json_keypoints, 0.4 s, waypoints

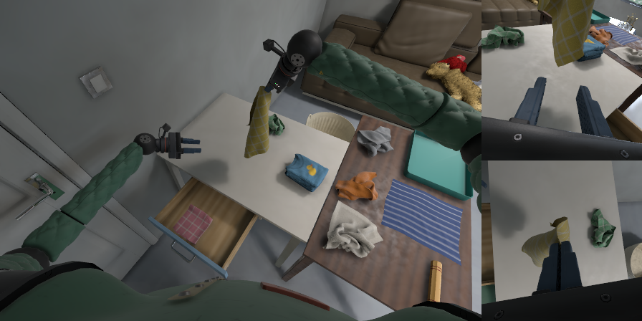R 791 -25 1239, 39 36 -85, 90 -34 27, 2. L 711 254 981, 30 -90 -31, -95 -31 0, 39. Base. Head 6 53. Camera 138 9 1687, 59 6 -81, 10 -100 0
{"right": {"points": [743.7, -68.2, 1340.3, 781.2, -21.7, 1235.7, 800.7, -29.1, 1241.6]}, "left": {"points": [675.8, 362.8, 1017.9, 683.4, 245.2, 980.6, 739.6, 263.7, 980.6]}, "base": [0.0, 0.0, 0.000], "head": [0.098, 0.929]}

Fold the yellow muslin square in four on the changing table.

{"right": {"points": [743.7, -68.2, 1340.3, 782.0, -21.9, 1236.0, 800.0, -28.8, 1241.4]}, "base": [-0.2, 0.1, 0.000]}
